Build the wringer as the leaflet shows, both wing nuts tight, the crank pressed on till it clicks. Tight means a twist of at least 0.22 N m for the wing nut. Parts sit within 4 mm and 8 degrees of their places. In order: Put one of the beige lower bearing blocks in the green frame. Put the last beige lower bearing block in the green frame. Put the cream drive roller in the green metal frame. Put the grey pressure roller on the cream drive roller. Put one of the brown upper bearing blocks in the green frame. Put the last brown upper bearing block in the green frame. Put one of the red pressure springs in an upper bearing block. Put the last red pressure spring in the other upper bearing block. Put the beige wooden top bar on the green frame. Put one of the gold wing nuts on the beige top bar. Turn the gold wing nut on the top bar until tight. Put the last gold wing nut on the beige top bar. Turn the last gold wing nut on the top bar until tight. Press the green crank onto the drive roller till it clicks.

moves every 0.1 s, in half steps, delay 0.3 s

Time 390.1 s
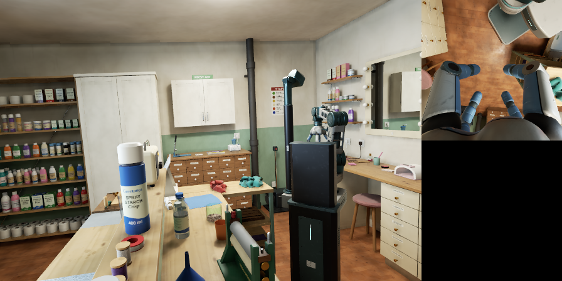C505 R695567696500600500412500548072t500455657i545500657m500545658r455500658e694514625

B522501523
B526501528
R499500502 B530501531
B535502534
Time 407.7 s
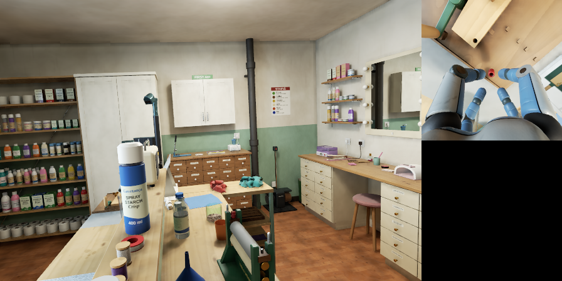C505 R362619631500600500599500511040t500471657i530500658m500530658r471500658e341545699

R501526498t500501499i497500499m500496499r503500499
R500530500t500504499i494500498m500493498r507500498
R500530500t500499500i501500500m500501500r499500500
R500526500t500503499i496500499m500496498r504500498
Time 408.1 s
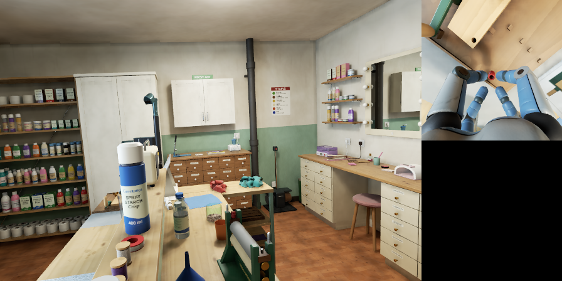C505 R362623631500600500599500512029t500475656i524500656m500523656r477500656e341546699

R500518500t500498501i503500502m500505502r495500502
R500510500
Rm500505502
R500502500t500499501
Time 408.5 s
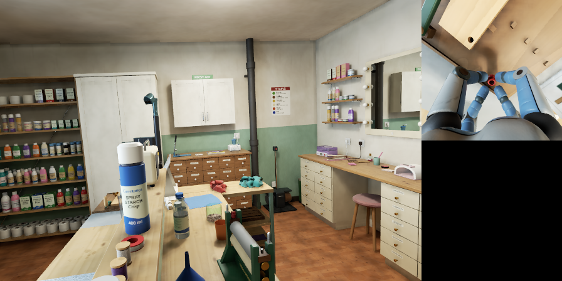C505 R362629631500600500599500512025t500477656i522500655m500520655r479500655e341548698

hold
hold
Rt500503501i502500500m500498501r498500500
hold
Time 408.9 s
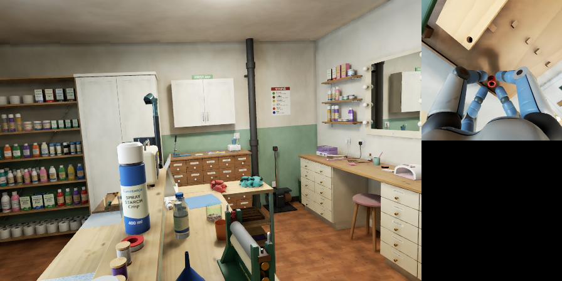C505 R362630631500600500599500512032t500474657i525500657m500525657r475500657e341548698

Rt500504500i502500499r498500499
Rt500506499i502500499m500497500r498500499
Ri502500499r498500499
Ri503500500r497500500
Ri504500500m500497500r497500500
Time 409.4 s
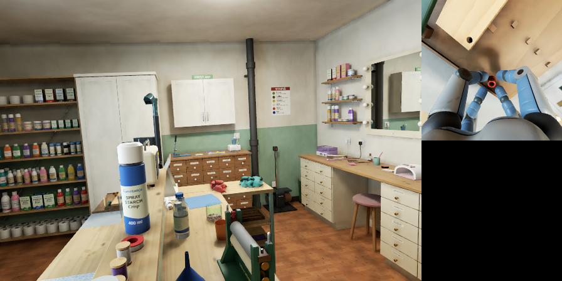C505 R362630631500600500599500512027t500477658i527500657m500524658r473500657e341548698

Ri504500500r496500500
Ri504500500r496500500
Ri504500500m500497500r496500500
Ri505500501r496500501
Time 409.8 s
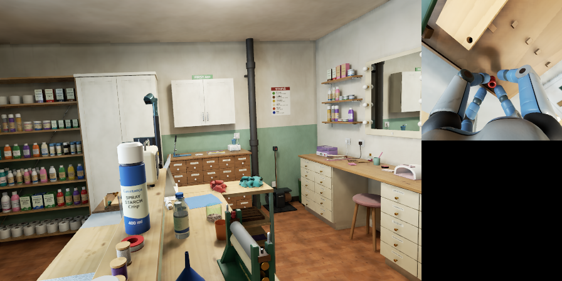C505 R362630631500600500599500511020t500482657i530500656m500521658r470500657e341548698

Ri505500501m500497500r495500501
Ri505500501m500497500
R500496500i504500500m500496499r496500500
R499492502i504500500m500496499r496500500
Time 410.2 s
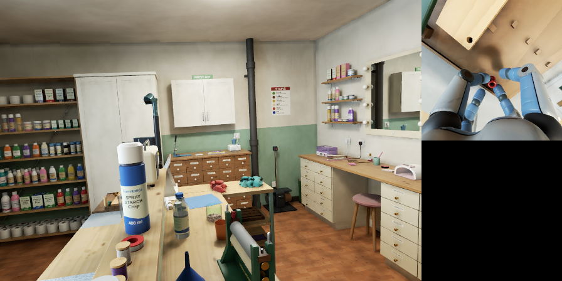C505 R362630631500600500599500512017t500482657i534500657m500518658r466500657e341548698

R498478506i504500500m500495498r496500500
R497462514i504500500m500494497r496500500
R496440530500502500500i505500500r496500500
R494424544t500502499i505500500r496500500
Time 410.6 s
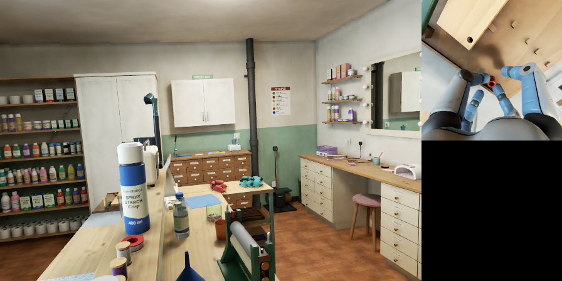C505 R362629631501600499599500512015t500482658i540500657m500516658r461500657e341547698

R490414560t500503499r496500500
R489412570t500505498
R489414578
R487418584502502501500
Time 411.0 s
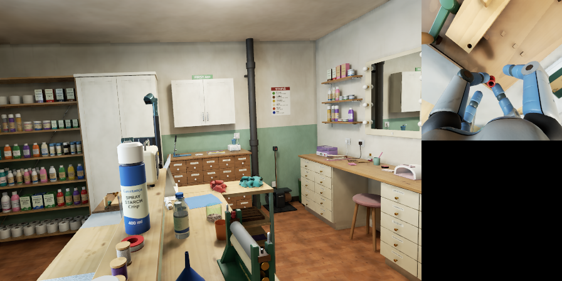C505 R361618636501600499599500511014t500481658i545500657m500514657r456500658e339538704

R483424587
R482428591
R483434594
R482436597504500501500
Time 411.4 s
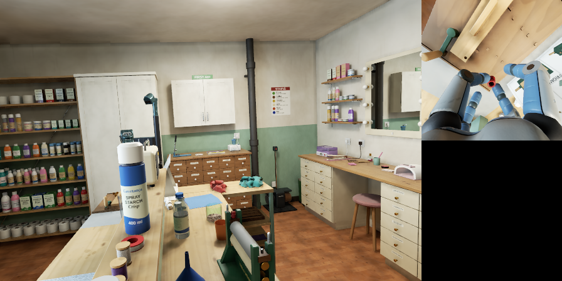C505 R359600652501600498599500510013t500482658i547500657m500514657r454500658e333524720

R482438599
R482440599504502501500
R479444601
R480446599e449496576
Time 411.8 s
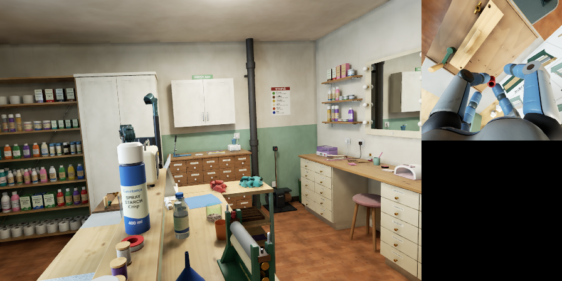C505 R355586672500600498600500510013t500482658i547500657m500514657r453500658e325515738

R482452591
R482458578e470508558
R488470555e487508544
R495480534
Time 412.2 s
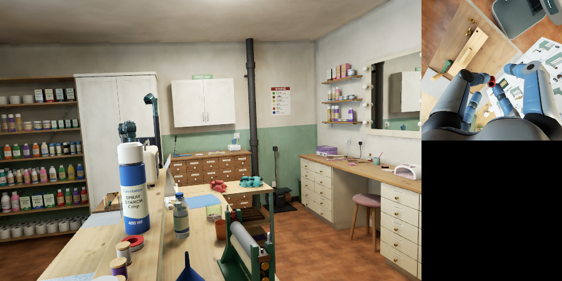C505 R351574693500600499600500509013t500482658i547500657m500514657r453500658e316513756

R497490516
R498498506
hold
hold
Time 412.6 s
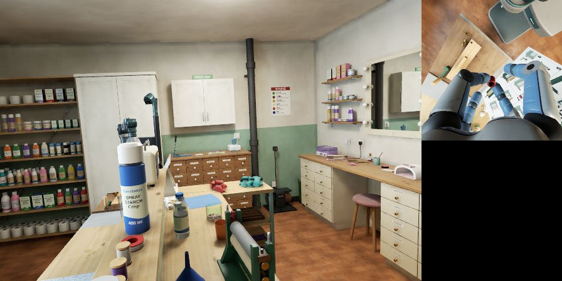C505 R349567705500600499600500509013t500482658i547500657m500514657r453500658e311514766

hold
B497500495
B492500487
B485500478
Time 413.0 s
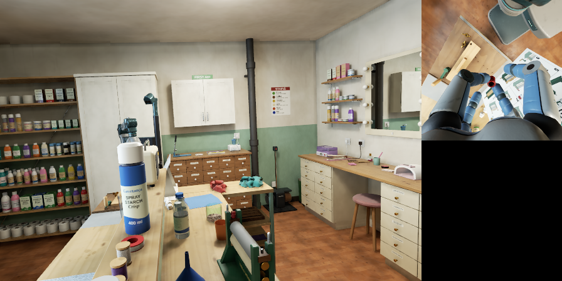C505 R349567706500600500600500509013t500482658i547500657m500514657r453500658e311514766

B479501470
B474501462
R497498501 B469501455
B463502449
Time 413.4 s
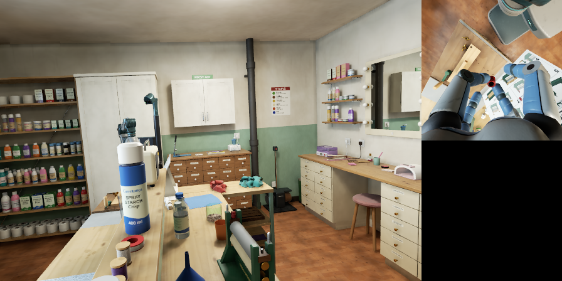C505 R345567708500600500600500505013t500482658i547500657m500514657r453500658e310514770

B459502440
R499500502 B455503435
B452503430
R500500500500502500500 B449503426
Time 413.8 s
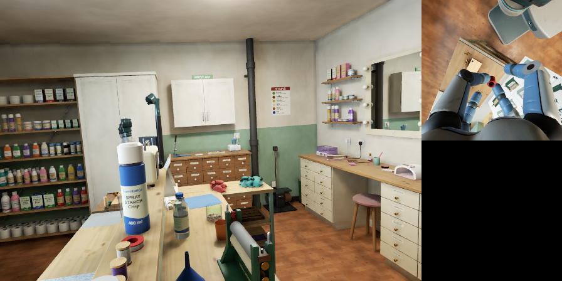C505 R333567720500600500600500492013t500482658i547500657m500514657r453500658e307514786

B447504423
B445504420
B444504420
B444504420
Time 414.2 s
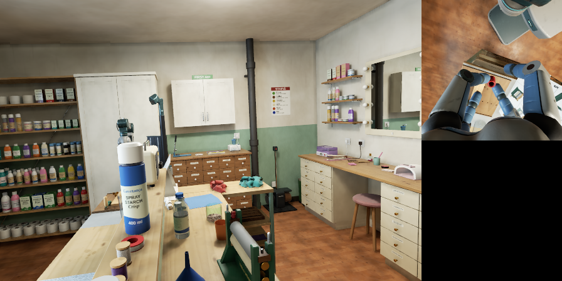C505 R318567741500600500596500470013t500482658i547500657m500514657r453500658e306514811

B445504419
B446504422
R500500500 B448504425
B451504428
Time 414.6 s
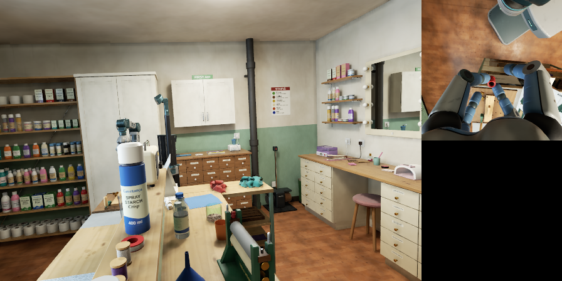C505 R307567769500600500585500448013t500482658i547500657m500514657r453500658e312514840

B454503433
B457503440
B461503446
B467502452
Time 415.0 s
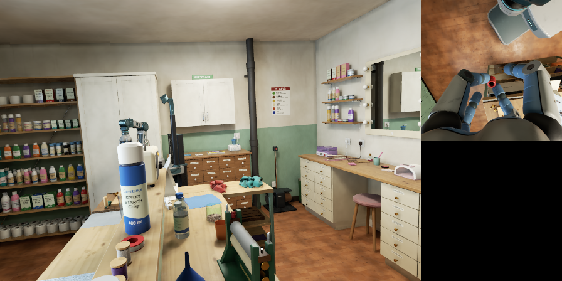C505 R302567798500600500571500429013t500482658i547500657m500514657r453500658e324514865

B472502461
B477501468
R501500498 B483501476
B489501484
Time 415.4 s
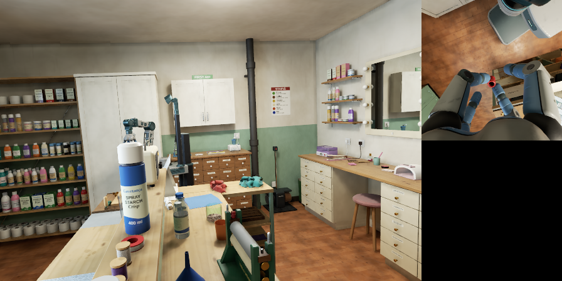C505 R304567819500600500557500418013t500482658i547500657m500514657r453500658e337514881

R499500496500498500500
hold
hold
hold
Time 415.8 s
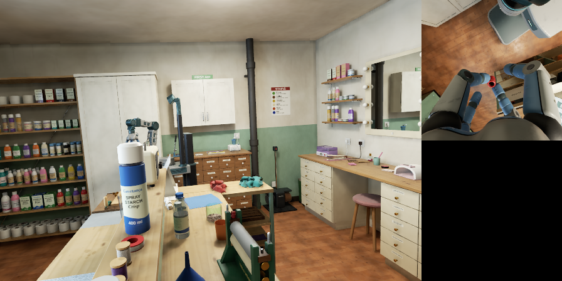C505 R306567828500600500551500414013t500482658i547500657m500514657r453500658e344514888

hold
hold
hold
hold
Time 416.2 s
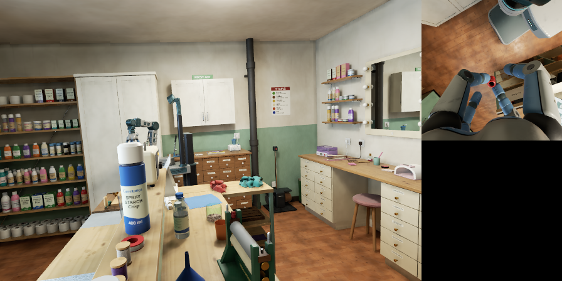C505 R306567828500600500552500414013t500482658i547500657m500514657r453500658e344514888

B500500500
B498500499
B494500497
B489500494
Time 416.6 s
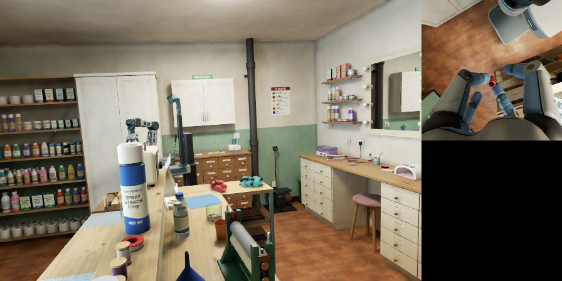C505 R306567828500600500551500414013t500482658i547500657m500514657r453500658e344514888

B484500493
B479500491
B474500489
B470500486
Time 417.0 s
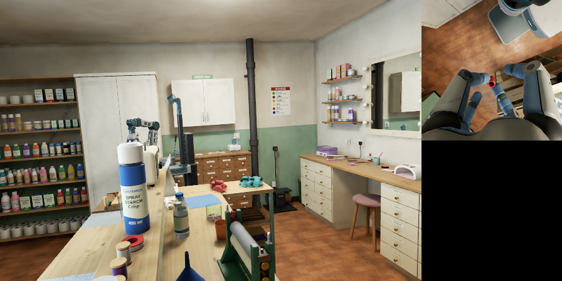C505 R307567830500600500550500413013t500482658i547500657m500514657r453500658e346514890

B465500483
B461500479
B456501476
B452501473
